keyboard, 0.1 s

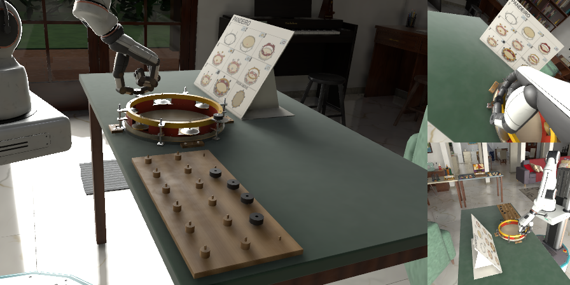R -207 372 1240, -1 100 0, 85 1 52, 7, tips 25 46 153, 25 85 156, 9 62 102, -14 57 90, -30 56 81. Base. Camera 426, 2 38 92, 100 -6 0

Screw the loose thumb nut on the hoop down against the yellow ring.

> d1 r1 e7 x7 thumb 0 2 1 index 0 -2 1 middle 0 0 -2 ring 0 0 -2 little 0 1 -2
